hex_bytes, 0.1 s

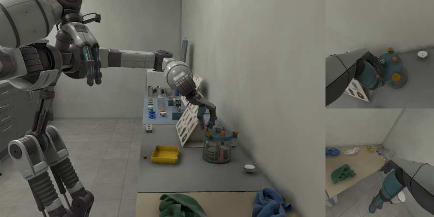R -235 118 902, 0 100 1, 51 1 -86, 119, tips 21 -14 152, 30 130 154, 6 130 155. L 228 431 1399, 4 100 4, -84 5 -53, 24, tips 22 -35 154, 34 -80 155, 9 -80 154. Base. Camera 1417, 0 24 97, 100 -1 0

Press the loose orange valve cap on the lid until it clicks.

8008008008008008000008008008008008008008008008007EA81B7567F8806851B9F800800800800800800800800800800800800
